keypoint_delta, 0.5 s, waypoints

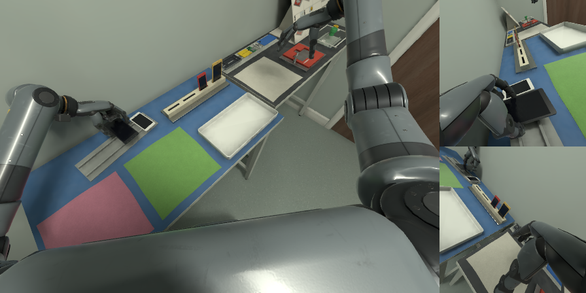R 282 348 615, -2 100 1, -90 -2 44, 96, tips 17 -13 122, 29 106 123, 6 107 125, -18 107 121. L -377 486 370, 20 97 -13, -47 -2 -88, 36, tips 15 -10 124, 27 -81 125, 6 -44 68, -13 -40 60. Base. Camera 542, 0 86 50, 100 0 0

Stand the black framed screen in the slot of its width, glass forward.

R500500500t500500500r500500500 L540489505481506532468503506t504484498i499516498m500500495r500499497 B500500500
